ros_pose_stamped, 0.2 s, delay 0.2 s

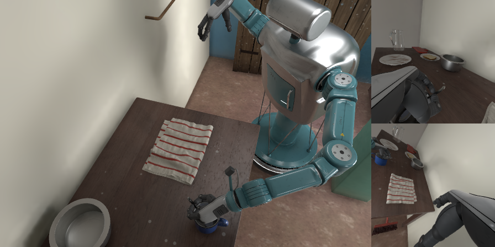R 463 -132 346, 0 0 -100, 100 0 0, 96, tips 15 -12 123, 21 106 124, 4 106 125. L 814 342 84, 36 -68 -64, -88 -47 0, 0, tips 17 -34 106, 19 -55 108, 6 -43 69. Camera 925 627 903, -23 -58 -78, -90 43 -5
right_pose: {position: {x: 0.4629, y: -0.1322, z: 0.3464}, orientation: {x: -0.707, y: -0.707, z: 0.000, w: 0.000}}
right_gripper: {position: 0.0960}
right_thumb: {thumb_x: 0.0150, thumb_y: -0.0120, thumb_z: 0.1231}
right_index: {index_x: 0.0212, index_y: 0.1056, index_z: 0.1243}
right_middle: {middle_x: 0.0040, middle_y: 0.1063, middle_z: 0.1253}
left_pose: {position: {x: 0.8136, y: 0.3423, z: 0.0836}, orientation: {x: 0.776, y: -0.467, z: 0.363, w: 0.219}}
left_gripper: {position: 0.0000}
left_thumb: {thumb_x: 0.0173, thumb_y: -0.0345, thumb_z: 0.1061}
left_index: {index_x: 0.0192, index_y: -0.0548, index_z: 0.1080}
left_middle: {middle_x: 0.0065, middle_y: -0.0435, middle_z: 0.0693}

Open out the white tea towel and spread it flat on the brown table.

left_pose: {position: {x: 0.8137, y: 0.3421, z: 0.0836}, orientation: {x: 0.776, y: -0.467, z: 0.363, w: 0.219}}
left_gripper: {position: 0.0152}
left_thumb: {thumb_x: 0.0168, thumb_y: -0.0254, thumb_z: 0.1066}
left_index: {index_x: 0.0177, index_y: -0.0669, index_z: 0.1076}
left_middle: {middle_x: 0.0065, middle_y: -0.0435, middle_z: 0.0730}
